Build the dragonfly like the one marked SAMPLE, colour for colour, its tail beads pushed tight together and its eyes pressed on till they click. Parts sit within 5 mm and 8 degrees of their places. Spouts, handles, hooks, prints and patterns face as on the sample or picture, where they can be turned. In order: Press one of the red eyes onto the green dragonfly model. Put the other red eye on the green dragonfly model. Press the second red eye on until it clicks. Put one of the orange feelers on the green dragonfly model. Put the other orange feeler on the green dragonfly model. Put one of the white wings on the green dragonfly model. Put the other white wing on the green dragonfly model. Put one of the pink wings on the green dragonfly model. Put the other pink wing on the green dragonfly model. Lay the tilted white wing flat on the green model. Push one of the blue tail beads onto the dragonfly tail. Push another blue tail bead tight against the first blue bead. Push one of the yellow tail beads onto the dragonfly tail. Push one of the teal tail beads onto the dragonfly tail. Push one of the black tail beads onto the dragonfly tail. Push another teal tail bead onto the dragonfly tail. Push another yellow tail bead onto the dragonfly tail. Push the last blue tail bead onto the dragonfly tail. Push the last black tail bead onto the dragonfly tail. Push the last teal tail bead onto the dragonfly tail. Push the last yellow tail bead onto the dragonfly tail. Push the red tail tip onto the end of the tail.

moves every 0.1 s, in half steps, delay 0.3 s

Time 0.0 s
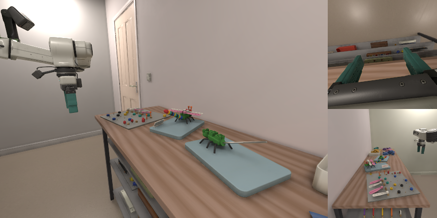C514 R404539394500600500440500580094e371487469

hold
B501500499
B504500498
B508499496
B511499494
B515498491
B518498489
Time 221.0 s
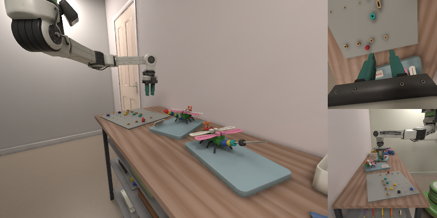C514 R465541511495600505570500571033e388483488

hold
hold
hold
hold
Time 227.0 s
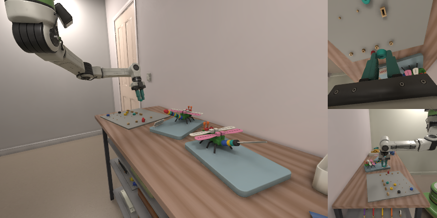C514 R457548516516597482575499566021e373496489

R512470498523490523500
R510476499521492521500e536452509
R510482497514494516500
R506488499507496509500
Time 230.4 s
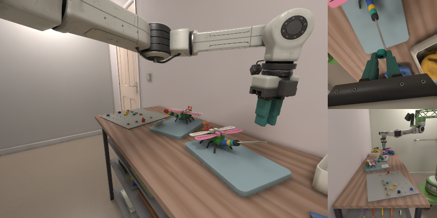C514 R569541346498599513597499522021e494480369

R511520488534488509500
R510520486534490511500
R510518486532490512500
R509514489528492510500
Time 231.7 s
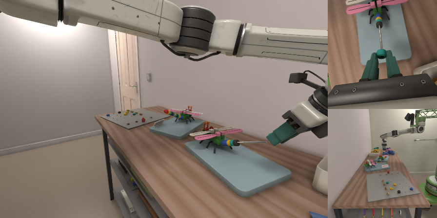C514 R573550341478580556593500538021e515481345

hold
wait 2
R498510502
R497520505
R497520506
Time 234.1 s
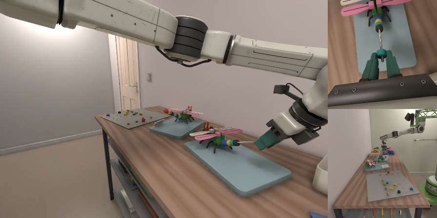C514 R569557348477580556593500537021e512484350

hold
hold
R498480502
R497462505500498500500
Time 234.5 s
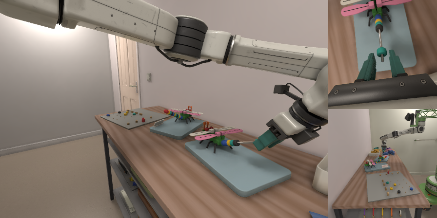C514 R570557348477580556593500537033e512484350

R488452512496496499500
R480454519492494497500
R479464521483488492500e466476547
R482480515476484489500e458492548
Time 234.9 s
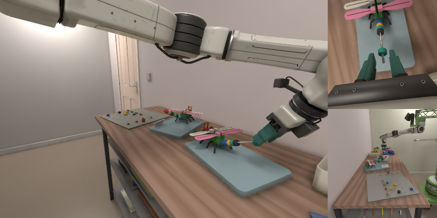C514 R568551350477581554592500538033e510481352

R482488515474482485500e454504549
R480488517474480485500
R477488521474480485500
R477488521473480484500
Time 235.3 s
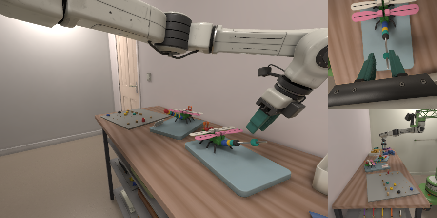C514 R564545353479590539588500548033e502478363

R475488524475480481500
R475488524477482481500
R479488521480484485500
R486490516484488488500
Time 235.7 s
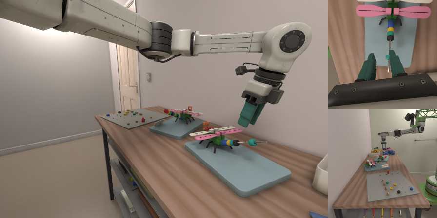C514 R559542359488598516579500562033e489481373

R493496507491494493500
R496498503
hold
hold
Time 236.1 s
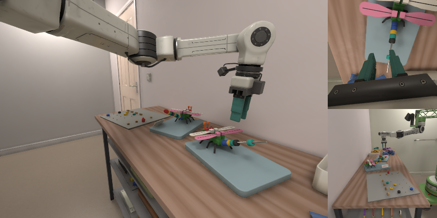C514 R556541362494600505574501567033e480485379

hold
B501505505
B502513516
B502523528
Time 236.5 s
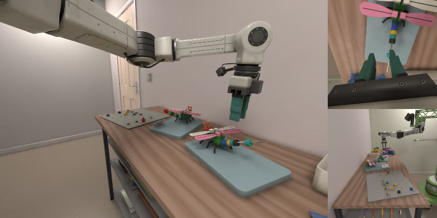C514 R556541362494600505574501567033e479485379

B503533539
B504541549
R500500502 B504548557
B504553563
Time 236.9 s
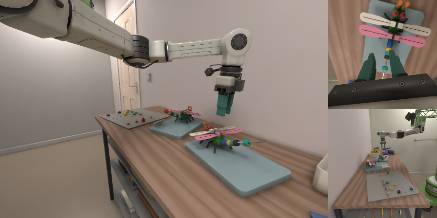C514 R546541387494600505568501573033e469485398

B504557568
B504558571
B504558570
B504556568
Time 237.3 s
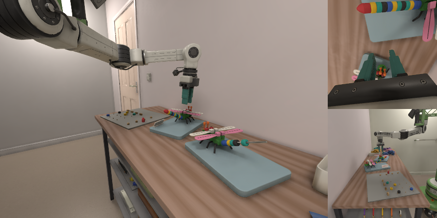C514 R516541445493600504553501585033e437485440

B503552563
B503546556
B503539547
B503531538
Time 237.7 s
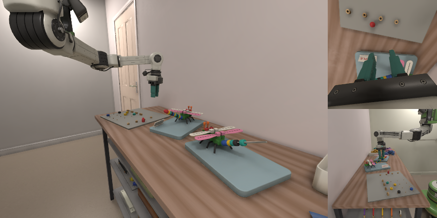C514 R471541498492600502534501594033e395485477

B503522527
B502512514
hold
hold
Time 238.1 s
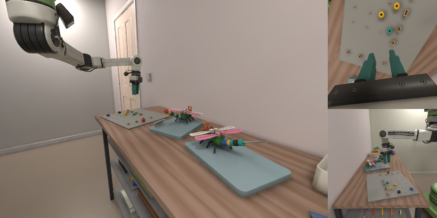C514 R440541524492600501523501597033e367485495

hold
hold
hold
hold
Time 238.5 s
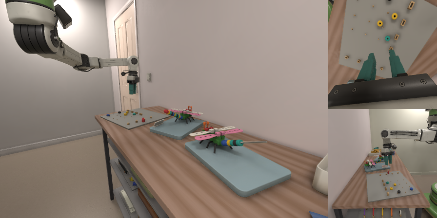C514 R438541526492600501522501598033e366485496

R494514501499496492500
R486530502498490484500
R476542503497486478500
R475548506496484472500
R473552506496482470500
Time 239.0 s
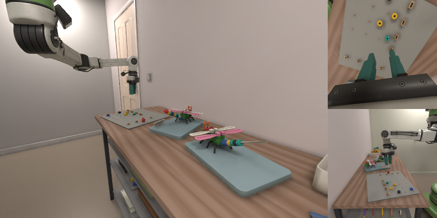C514 R438543526496600500520500598033e362488494

R471552508498482470500
R473550508500482470500e439560456
R473550508500482472500
R471550508500482472500
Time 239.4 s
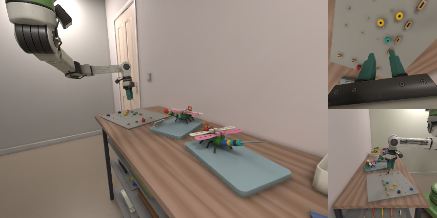C514 R432553527516599498508501600033e349502487

R473548508502482471500
R477540505503486475500
R484528504504490483500
R492516503503494492500
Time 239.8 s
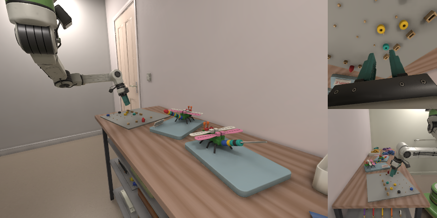C514 R426565529537593502494500600033e338515476

hold
hold
hold
hold
